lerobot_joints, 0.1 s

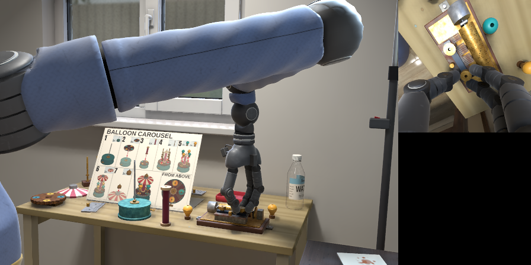R joints 112 50 -119 102 -76 11 168, 763 -375 69, 0 1 -100, 89 -46 0, 13, tips 0 -20 177, 15 18 178, -15 14 178. Torso joints 454. Camera -418 -803 446, 89 43 -14, 43 -90 2
{"j1.pos": 112.2, "j2.pos": 49.8, "j3.pos": -118.7, "j4.pos": 102.3, "j5.pos": -75.5, "j6.pos": 11.1, "j7.pos": 168.1, "grip.pos": 8, "thumb_x.pos": 0.0, "thumb_y.pos": -19.7, "thumb_z.pos": 176.9, "index_x.pos": 15.2, "index_y.pos": 17.7, "index_z.pos": 177.9, "middle_x.pos": -15.2, "middle_y.pos": 13.6, "middle_z.pos": 178.2, "t1.pos": 453.6}

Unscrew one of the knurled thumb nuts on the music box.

{"j1.pos": 112.9, "j2.pos": 49.7, "j3.pos": -119.7, "j4.pos": 102.8, "j5.pos": -74.8, "j6.pos": 11.0, "j7.pos": 153.8, "grip.pos": 6, "thumb_x.pos": 0.0, "thumb_y.pos": -16.2, "thumb_z.pos": 175.4, "index_x.pos": 15.2, "index_y.pos": 14.3, "index_z.pos": 177.0, "middle_x.pos": -15.2, "middle_y.pos": 12.1, "middle_z.pos": 177.2, "t1.pos": 454.3}
